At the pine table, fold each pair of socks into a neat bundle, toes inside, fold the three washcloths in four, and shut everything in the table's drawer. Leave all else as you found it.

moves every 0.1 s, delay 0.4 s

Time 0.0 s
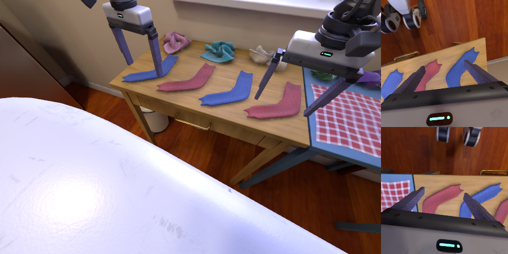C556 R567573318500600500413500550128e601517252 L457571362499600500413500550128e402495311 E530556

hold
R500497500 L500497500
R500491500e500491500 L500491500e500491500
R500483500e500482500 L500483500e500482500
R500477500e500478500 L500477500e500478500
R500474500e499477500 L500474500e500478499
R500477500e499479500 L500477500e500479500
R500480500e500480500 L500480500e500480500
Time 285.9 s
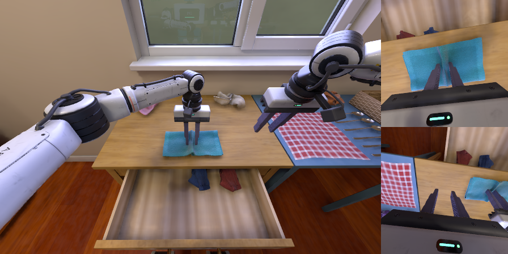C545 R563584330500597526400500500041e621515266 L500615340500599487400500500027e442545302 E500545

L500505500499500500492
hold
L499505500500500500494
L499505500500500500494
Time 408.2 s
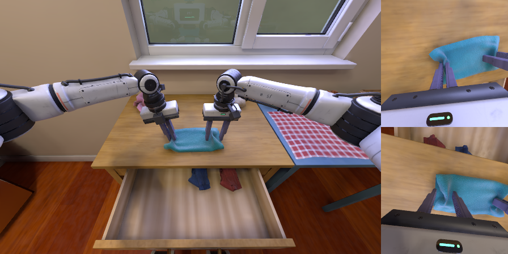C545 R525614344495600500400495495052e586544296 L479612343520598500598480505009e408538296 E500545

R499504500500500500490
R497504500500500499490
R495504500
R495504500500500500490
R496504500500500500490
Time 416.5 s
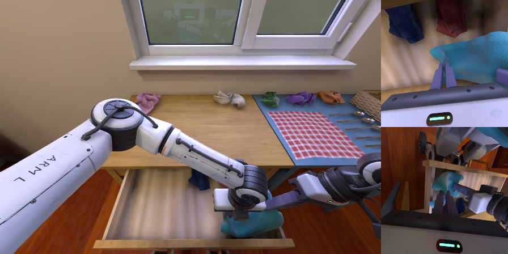C545 R559618278453588500412453501007e637536224 L532639278501600500600499499008e463546297 E500545

L500500500501500501500
hold
hold
R497503500 L499501500
R494506500 L499503500500499501500
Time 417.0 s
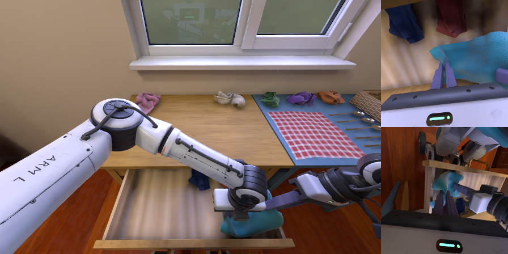C545 R559618278453588500412453501007e637536223 L532639278501600500600499499008e463546297 E500545

R492507500500500500500 L499504500
R493507500 L500503500
R496504500
hold
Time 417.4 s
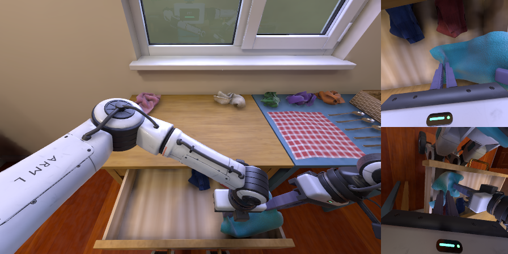C545 R558619278453588500412453501007e637536224 L532639278500600501600500499008e464545297 E500545

hold
hold
hold
hold
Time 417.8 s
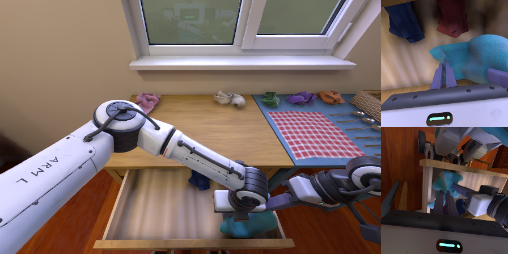C545 R556621278453588500412453501007e637538227 L531640278499600501600501500008e464546297 E500545

L498500499
L496500499499500500519
L494499500
L493498500499500499531
L492494500500500498500
L491490500500500498506
L489483500500498497500
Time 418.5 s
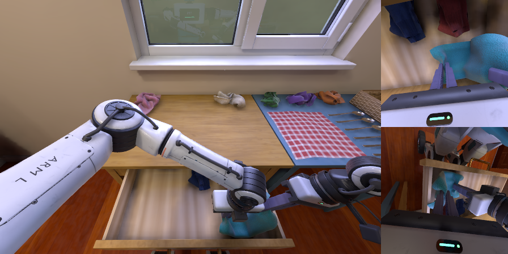C545 R556621278453588500412453501007e637538227 L530640278500600500600500500011e463546297 E500545

L487478500499496497500e479485506
L485477500499492498500e479484505
L483479500499488499500e479486504
L481479501499486499500e476487504
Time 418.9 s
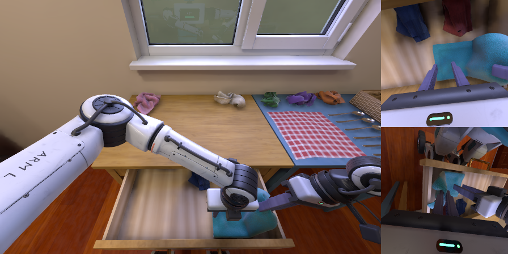C545 R556621278453588500412453501007e637538227 L527636278503600500600497500045e458544299 E500545

Re500501500 L478480502498484499500e474487502
L477480502498483500500e473488501
L476481503499484500500e471489500
L476482503499483499500e471489498
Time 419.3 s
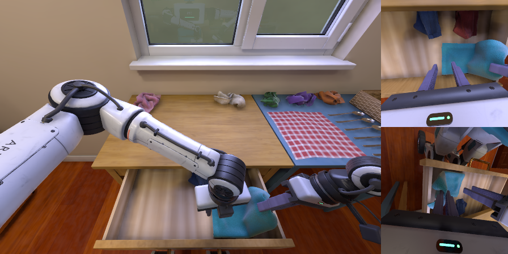C545 R556621278453588500412453501007e637537227 L520626278506600500599494514045e449538301 E500545

L475484503498482499500
L474486504498482500500
L474487504498483500500
L474489504498483500500
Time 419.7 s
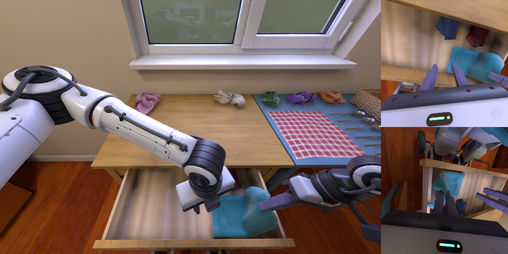C545 R556621278453588500412453501007e637538226 L509617280508600500592492539045e436532302 E500545

L474489504498482500500
L475489504498482499500
L475490505498483499497
L475491506497483500500
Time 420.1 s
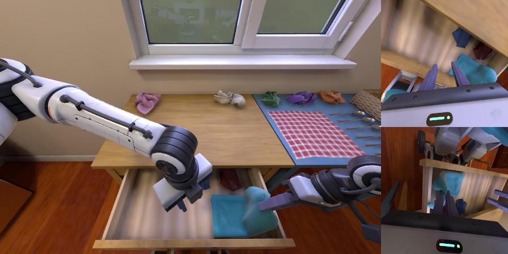C545 R556621278453588500412453501007e637537226 L498610281510600500578492563045e422528300 E500545

L476492506497483500497e472493485
L477493506498484500500
L477493506499484500500
L478494506498485500500
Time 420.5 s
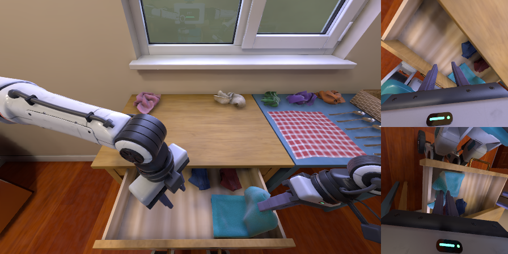C545 R556621278453588500412453501007e637537226 L487606283512599500558494582045e407526295 E500545

L479495506498486499500
L480496506499487499500
L482497506499488500500
L484498505498489500500
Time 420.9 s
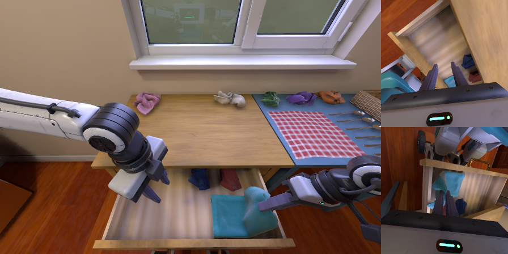C545 R556621278453588500412453501007e637537226 L476603286512599500535496594042e395524287 E500545

L485498505498490500500
L486499504499491500500
L489499504500492500500
L491500503500494500500
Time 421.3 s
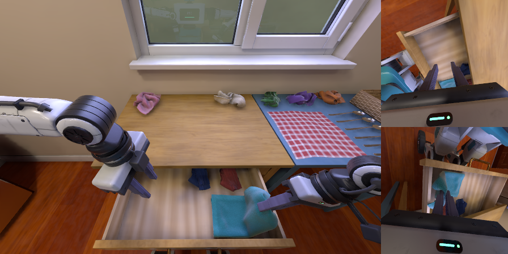C545 R556621278453588500412453501007e637537226 L468601289514599500516498599042e385525280 E500545

L493500502499496500500
hold
hold
hold
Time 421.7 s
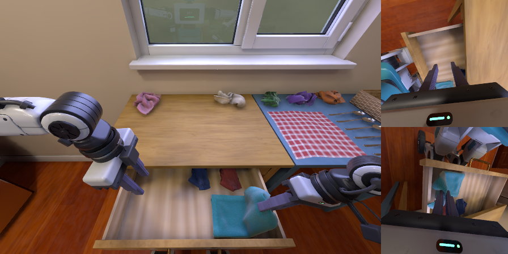C545 R556621278453588500412453501007e637537226 L462600290514599500503499600042e380526274 E500545

L500500501
hold
hold
hold
hold
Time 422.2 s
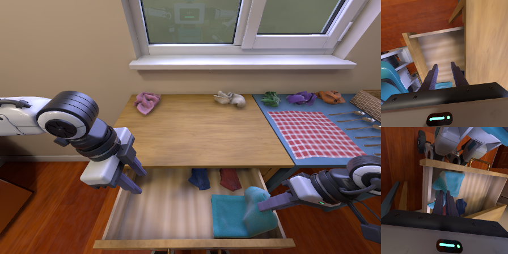C545 R556621278453588500412453501007e637537226 L461601291514599500500500600042e379526273 E500545

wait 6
R498501500500500498500
R496501500500500495500
R495501500500500494500
R495501499500500493500
R494501499500500492500
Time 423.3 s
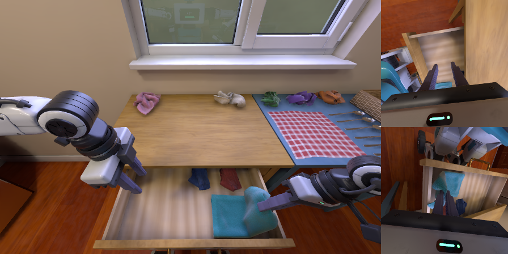C545 R556621278453588500412453501007e637537226 L461601291514599500500500600042e379526273 E500545

R493501500500500492500
R493501500500500491500
R493501499500500490500e492509531
R493502500500501490500
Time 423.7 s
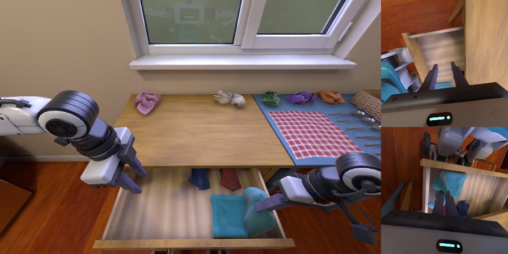C545 R553621278463593500407463501007e636540232 L461601291514599500500500600042e379526273 E500545

R492502500500501489500
R491503499500500489500
R491503500500500489500
R491503500500501489500
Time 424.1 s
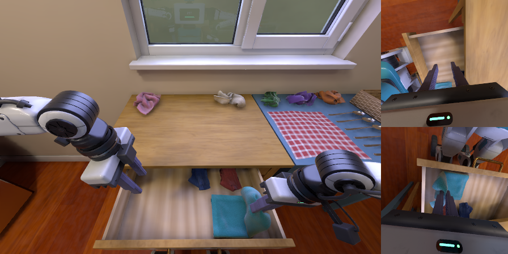C545 R550622278476597500403476501007e634545243 L461601291514599500500500600042e379526273 E500545

R491504500500501488500
R491505499500501488500
R491506500500500488500
R491506500500500489500
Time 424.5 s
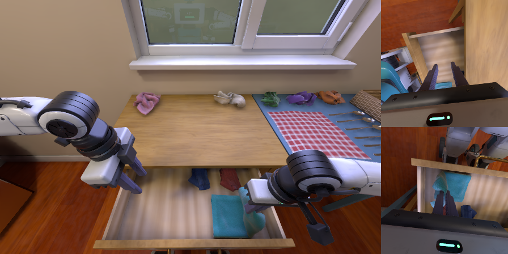C545 R546623278492600500400492502007e626551260 L461601291514599500500500600042e379526273 E500545

R491507499500500489500
R491508499500500489500e464501528
R492509500500500489500e464494527
R493509500500500490500e466494522
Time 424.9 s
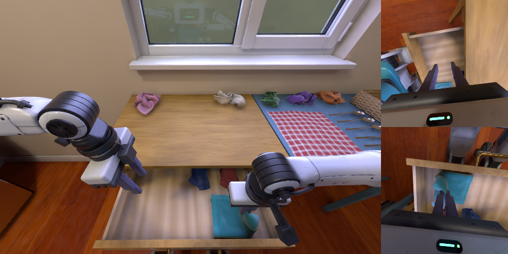C545 R542626278510600500401510503007e613557276 L461601291514599500500500600042e379526273 E500545

R493510500500500491500e467495518
R494510500500500491500e468497515
R494509500500500491500e470500512
R495509500500500492500e473500509
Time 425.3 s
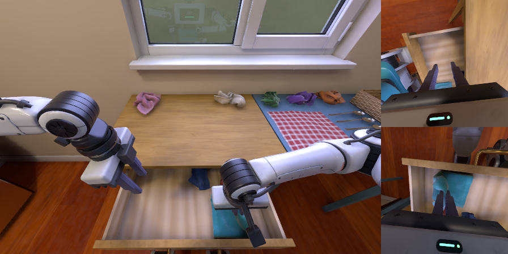C545 R539629278526596500404526503007e597558288 L461601291514599500500500600042e379526273 E500545

R496509500500500493500e476499507
R496508499500500494500e478498506
R497506499500500495500e481499504
R498504500500500497500e489500502
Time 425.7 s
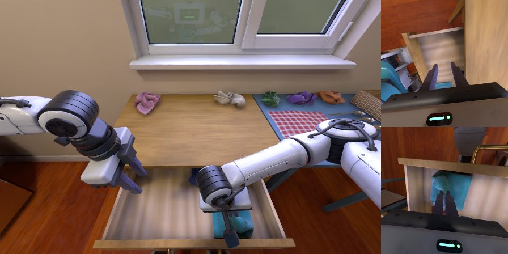C545 R536633278539592500408539503007e583557295 L461600291514599500500500600042e379526273 E500545

hold
R500500500
hold
hold
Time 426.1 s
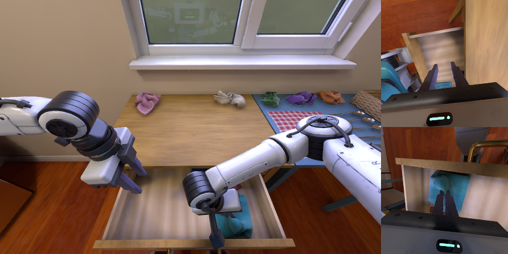C545 R535637277547588500412547503007e573556298 L461601291514599500500500600042e379526273 E500545

R495499499
R491498499500501500515e489495503
R492498499e488490504
R495499501500500500520e493492503
R494499500500500501500e495495502
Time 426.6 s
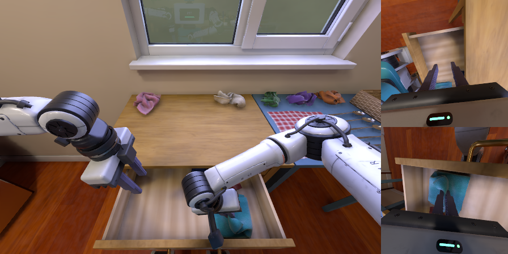C545 R534637278547588500412547503007e572556298 L461601291514599500500500600042e379526273 E500545

R490498500500500503513
R484496500500500504500
R481495500500500504500
R481493500500500506500
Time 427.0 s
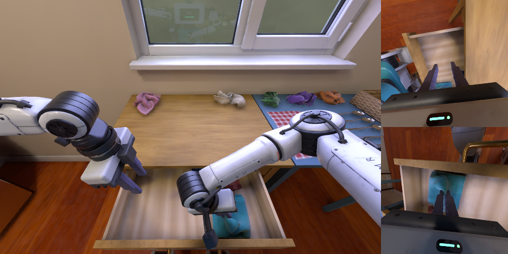C545 R531636277547588500412547504015e568554299 L461601291514599500500500600042e379526273 E500545

R484490501500500508500
R486486501500500509500
R488483502500500509503
R491482503500500509500
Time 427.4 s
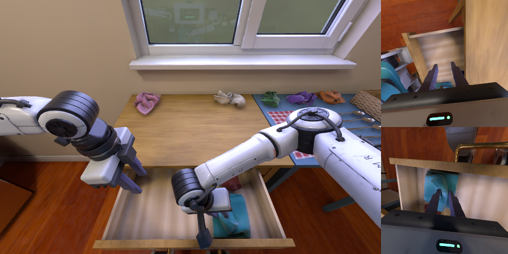C545 R525635277542591500409542504028e565553300 L461601291514599500500500600042e379526273 E500545

R495482503500500508504
R498482503500500507500
R499483503499499506506
R500483504499499505500
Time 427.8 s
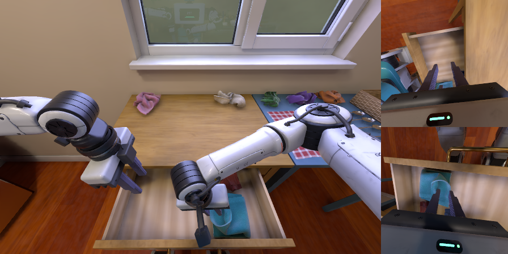C545 R518629278530595500405530504028e568549300 L461601291514599500500500600042e379526273 E500545

R502483505500500504500
R504483505500500504500
R504484505500499505503
R505484505500499505500
